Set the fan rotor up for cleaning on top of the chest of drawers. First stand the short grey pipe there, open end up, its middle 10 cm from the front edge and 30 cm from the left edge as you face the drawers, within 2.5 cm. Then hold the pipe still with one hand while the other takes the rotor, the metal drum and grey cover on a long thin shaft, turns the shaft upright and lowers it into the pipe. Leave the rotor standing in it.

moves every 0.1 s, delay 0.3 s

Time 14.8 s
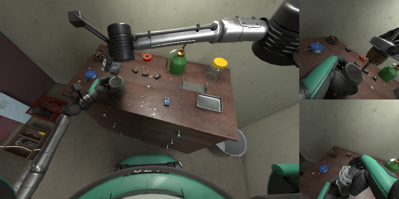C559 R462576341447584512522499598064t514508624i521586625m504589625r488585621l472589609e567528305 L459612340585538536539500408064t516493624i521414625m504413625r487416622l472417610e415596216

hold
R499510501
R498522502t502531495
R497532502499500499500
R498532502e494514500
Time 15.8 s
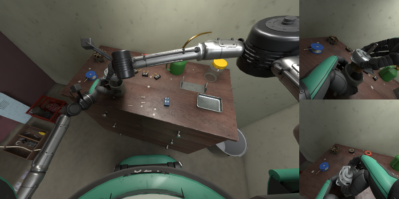C558 R459592342445583513521499598064t514508624i521586625m504589625r488585621l472589609e563536305 L459612340586538536539500408064t515493625i521415625m504414625r488416621l472417610e415596217

R500516500
R500515500
hold
hold
hold
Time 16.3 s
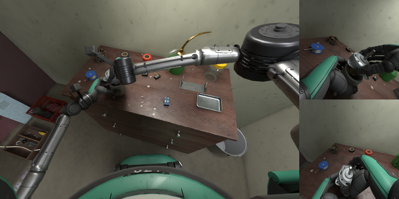C558 R459595343444582514521498598064t516506624i522584625m505587625r488584621l472589609e563539305 L458612341585538536539500408064t515492625i520413625m504413626r488415621l472417610e414596217

R500506500499500499500
R501498499500500500500
R500496499499500498500
R501496498497500496500e496490501
R501496497497500495500
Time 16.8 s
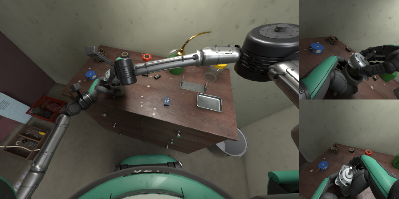C558 R459595343444582515521497598064t517506624i522584625m504587625r488584621l472589609e563540305 L458612341586538536539500408064t515492625i520414625m504413626r488415621l472417610e414596217

R501495498498500495500t503532496i499484499m500490499r500496500
R501498498
hold
hold
R501502500
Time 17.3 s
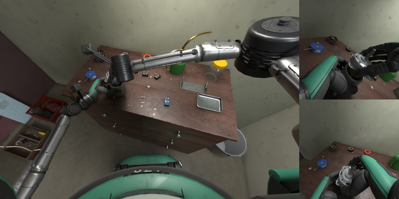C558 R460594341450586512521499598064t515507624i521585625m503588625r488584621l472589609e562537305 L459612340586538536539500408064t515493625i521414625m504413626r488416621l472417610e415596217

R500505500
R500507499 Lt501469495m500511498
R500507499
R501508499
R501507499
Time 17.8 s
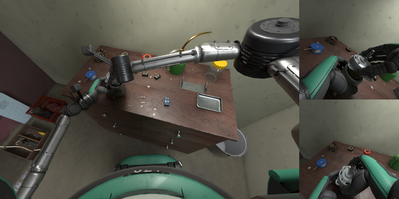C558 R460596341450586512521499598064t516507624i521586625m503588625r488584622l472589609e562537305 L459612341586538536539500408064t515493625i521414625m504413626r488416621l472417610e414596217

hold
R500501500t500531495m501490498r499496500
hold
hold
R501501499t499524497i500487499m501492499r500497500
R501500499501500501500t500508500i500495500m500497500r500499500
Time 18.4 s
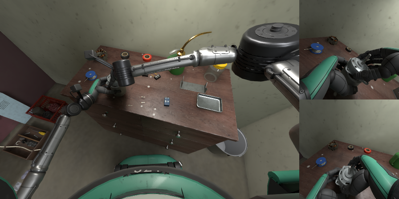C558 R460599341450586512521499598064t517508624i521586625m503588625r488584622l472589609e562539305 L459612341585538536539500408064t515493625i521414625m504413625r488416621l472417610e414596217

Rt500499500i500501500m500501500r500501500
R500500499501500501500t500499500l500501500
Rt500499500i500502500m500502500r500502500l500502499
Rt500499500i500502500m500502500r500503500l500503499
Rt500494500i500506500m500506500r500508500l500506498
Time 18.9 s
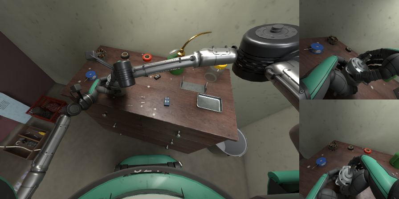C558 R460599341449585513521498598068t517505624i521587625m503589625r487585622l472589609e562540305 L459612341585538536539500408064t515493625i521414625m504413625r488416621l472417610e414596217

Rt499490500i500510500m500510500r500512500l500510496
Rt499489500i500510501m501512501r500512500l500509496
Rm501507500r500509500l500507497
Rt499497500i500503500m501502500l500502499
R501499500 Lt501478498i500512499m500508499r500503500
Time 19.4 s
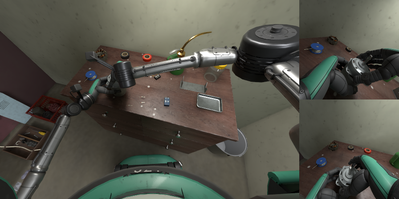C558 R460599341449585513521498598086t516496624i521597625m503598625r487596622l472598606e562540305 L459612341586538536539500408064t515493625i521414625m504413625r488416621l472417610e414596217

R502496500 Lt500494500i500503500m500502500r500501500
R504492499l500501500 Lt500501500i500499500m500499500r500499500l500499500
R506489498e506491501 Lt500501500i500498500m500499500r500498500l500498500
R509486497 Lt500501500i500498500m500498500r500498500l500498500
R513481497 Lt500502500i500498500m500498500r500497500l500497500
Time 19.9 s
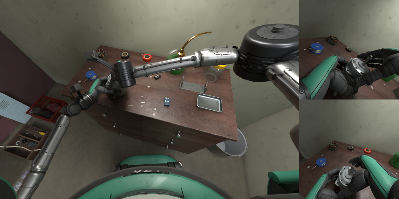C558 R461598341449585513521498598095t515492624i521602626m504603625r487602622l472601604e563540305 L459612341586538536539500408066t515494625i521414625m504413625r488415621l472417610e414596217

R517474497 L500499499t500506500i500494500m500494500r500492500l500495499
R522472496e523483496 L496497498t500510500i500491500m500489500r500489500l500489497
R525471496e526481494 L492496496t500511500i500489500m500489500r500487500l500488496
R526473496 L487494495l500490496
R525475497 L484492493l500494497
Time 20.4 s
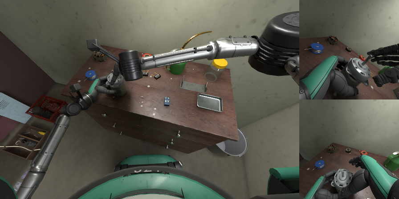C559 R467588339449585513522498598095t515492624i521602626m504603625r487602622l473600605e569534304 L458612340586538536539500408077t515500625i521408626m504407625r488408621l472411609e415596216

R521481498 L478488491i500499500
R516487498 L473484489
R508493499 L470481488
L472481488
L477484490
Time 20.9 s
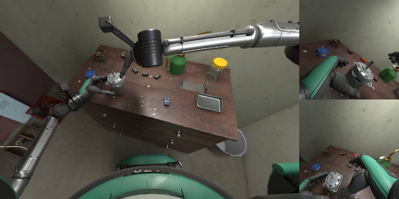C558 R479577338449585513521498598095t515492624i521602626m504603625r487602622l473600605e582527300 L450607337585538536539500408096t515509624i521398625m504398625r488398621l472399604e409593213

R500500500 L484488493
L492493497
hold
hold
L500500500
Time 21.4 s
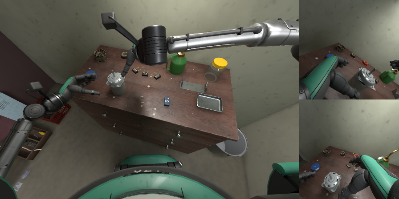C558 R481575338449585513521498598095t515492624i521602626m504603625r487602622l473600605e584527300 L439599332586538536539500408096t515509624i521398625m504398625r488398621l472399604e402586208

hold
hold
hold
hold
hold
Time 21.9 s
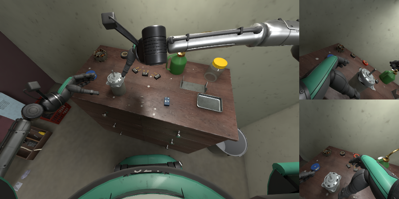C559 R481575337449585513521498598095t515492624i521602626m504603625r487602622l473600605e584527299 L438599332586537536538500408096t515509624i521398625m504398625r488398621l472399604e401586207

hold
hold
hold
hold
hold
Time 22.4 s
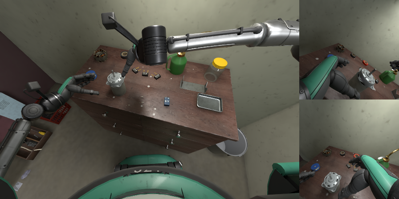C559 R481575337449585513521498598095t515492624i521602626m504603625r487602622l473600605e584527299 L438599332586537536538500408096t515509624i521398625m504398625r488398621l472399604e401586207

done
